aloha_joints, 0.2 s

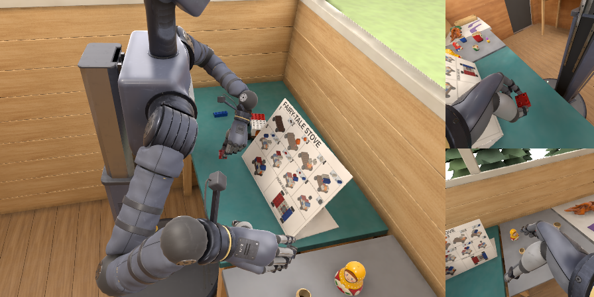R joints -29 38 88 130 -78 99 -142, 259 -441 1142, 30 64 -71, 90 -43 0, 96, tips 15 -12 123, 21 106 124, 4 106 125, -13 107 122, -28 104 102. L joints 31 56 -66 123 89 -64 -35, 245 126 845, -37 2 -93, 5 100 0, 15, tips 15 -26 124, 16 -67 125, 6 -44 63, -10 -41 57, -22 -41 51. Torso joints 732. Base. Camera 113 -822 1723, 10 74 -67, 99 -9 5
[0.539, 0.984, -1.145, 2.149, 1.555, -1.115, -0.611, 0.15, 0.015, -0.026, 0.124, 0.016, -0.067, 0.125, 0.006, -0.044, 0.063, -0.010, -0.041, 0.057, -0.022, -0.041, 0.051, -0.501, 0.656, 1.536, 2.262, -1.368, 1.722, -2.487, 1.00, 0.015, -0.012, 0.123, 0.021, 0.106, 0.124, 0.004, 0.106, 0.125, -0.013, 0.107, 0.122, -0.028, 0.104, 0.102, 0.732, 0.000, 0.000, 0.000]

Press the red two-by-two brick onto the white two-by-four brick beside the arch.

[0.519, 1.065, -1.126, 2.201, 1.590, -1.102, -0.640, 0.00, 0.016, -0.040, 0.121, 0.017, -0.053, 0.122, 0.006, -0.044, 0.063, -0.010, -0.042, 0.057, -0.021, -0.042, 0.051, -0.501, 0.655, 1.539, 2.264, -1.366, 1.723, -2.486, 1.00, 0.015, -0.012, 0.123, 0.021, 0.106, 0.124, 0.004, 0.106, 0.125, -0.013, 0.107, 0.122, -0.028, 0.104, 0.102, 0.732, 0.000, 0.000, 0.000]
